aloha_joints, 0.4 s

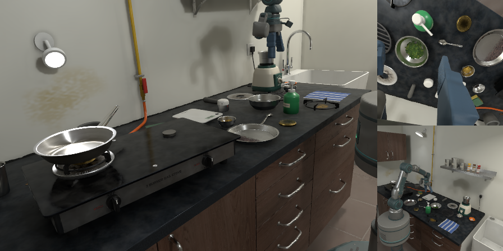R joints 4 18 100 0 62 -4, 546 -35 291, 0 0 -100, 0 100 0, 90. Torso joints 246. Base. Camera 20 1223 435, 61 -72 -32, -78 -62 -9
[0.067, 0.320, 1.748, 0.000, 1.074, -0.068, 1.00, 0.246, 0.000, 0.000, 0.000]

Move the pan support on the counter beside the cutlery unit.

[0.064, 0.320, 1.748, -0.001, 1.073, -0.064, 1.00, 0.246, -0.008, -0.089, -0.110]
